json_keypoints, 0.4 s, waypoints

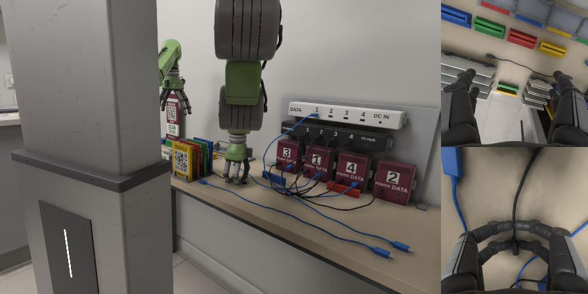R 407 -49 -2, 0 -1 -100, 100 2 0, 0, tips 18 -8 131, 18 8 131, -18 13 130, -18 -14 131. L 559 342 208, 2 1 -100, 1 -100 -1, 126, tips 18 74 147, 18 -74 147, -18 -74 147, -18 74 147. Base. Camera -404 -408 367, 85 45 -26, 47 -88 2
{"right": {"points": [406.8, -47.1, 118.2, 396.6, -48.8, -1.8, 416.6, -48.4, -1.8], "thumb": [18.3, -8.0, 131.2], "index": [18.4, 7.5, 131.2], "middle": [-18.4, 13.4, 130.4], "ring": [-18.4, -13.6, 130.6]}, "left": {"points": [556.4, 341.1, 327.8, 560.0, 269.3, 207.1, 558.1, 415.3, 208.5], "thumb": [18.4, 74.0, 146.6], "index": [18.4, -74.1, 146.5], "middle": [-18.4, -74.1, 146.5], "ring": [-18.4, 74.1, 146.5]}, "base": [0.0, 0.0, 0.000]}

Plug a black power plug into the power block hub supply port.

{"right": {"points": [405.5, -47.3, 116.4, 395.6, -49.1, -3.6, 415.6, -48.7, -3.6], "thumb": [18.3, 12.4, 112.8], "index": [18.4, -23.3, 103.0], "middle": [-18.4, -16.9, 105.6], "ring": [-18.4, 17.0, 105.8]}, "left": {"points": [556.8, 340.5, 327.3, 560.8, 268.7, 206.6, 558.9, 414.8, 208.1]}, "base": [-0.3, 0.1, 0.000]}
